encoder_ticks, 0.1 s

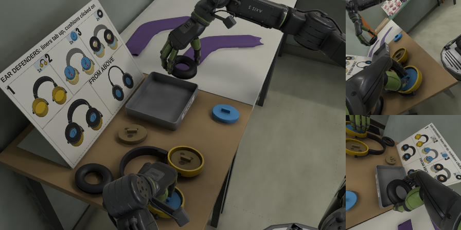R joints 94 18 -71 54 -82 76 152, 620 -55 129, -1 -1 -100, 44 90 -1, 76, tips 16 4 126, 21 94 126, 4 95 126, -13 92 122, -27 92 108. L joints 36 61 -15 106 105 -89 -47, 412 284 42, 5 -10 -99, -20 97 -11, 3, tips 15 -37 124, 21 -56 126, 4 -56 125, -13 -50 122, -28 -52 109. Torso joints 231. Camera 135 601 760, 43 -54 -72, -78 -63 1
3114,2250,1245,2658,1113,2916,3774,76,16,4,126,21,94,126,4,95,126,-13,92,122,-27,92,108,2454,2745,1881,3252,3240,1039,1518,3,15,-37,124,21,-56,126,4,-56,125,-13,-50,122,-28,-52,109,231

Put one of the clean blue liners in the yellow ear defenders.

3115,2249,1245,2655,1113,2916,3773,61,17,41,121,20,69,126,5,83,125,-12,87,122,-27,94,107,2452,2742,1879,3250,3237,1041,1515,0,15,-43,122,21,-51,124,4,-51,123,-13,-50,122,-28,-52,109,231
